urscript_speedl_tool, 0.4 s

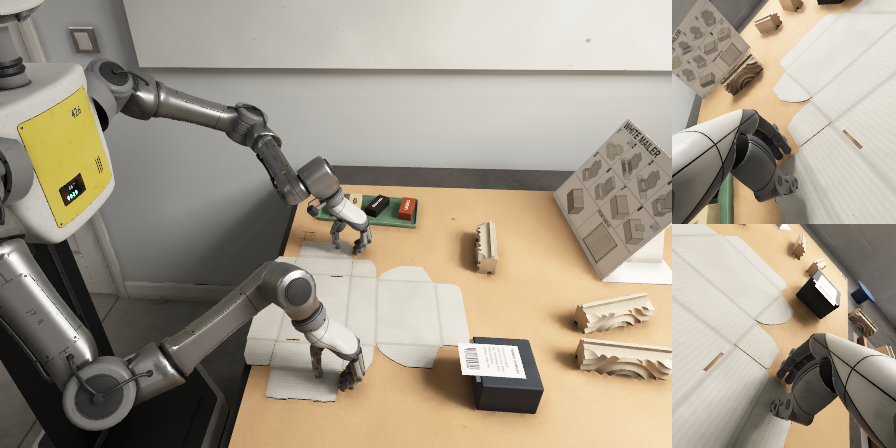R -23 780 615, -18 98 -9, 98 18 -9, 32, tips 15 27 134, 24 75 136, 6 75 135, -11 75 131. L 16 780 1030, -16 98 12, -98 -17 9, 33, tips 15 -26 134, 25 -75 135, 6 -75 135, -11 -75 131. Base. Camera 805, -1 56 83, 100 2 0

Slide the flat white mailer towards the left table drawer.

speedl(in_tool([0.001, 0.004, 0.023, 0.00, 0.00, 0.00]), a=5) # right
rq_move(175) # right
set_thumb([0.000, 0.000, 0.000]) # right
set_index([0.000, 0.000, 0.000]) # right
set_middle([0.000, 0.000, 0.000]) # right
set_ring([0.000, 0.000, 0.000]) # right
speedl(in_tool([0.003, -0.003, 0.024, 0.00, 0.00, 0.00]), a=5) # left
rq_move(174) # left
set_thumb([0.000, 0.000, 0.000]) # left
set_index([0.000, 0.000, 0.000]) # left
set_middle([0.000, 0.000, 0.000]) # left
set_ring([0.000, 0.000, 0.000]) # left
set_base([0.000, 0.000, 0.000])
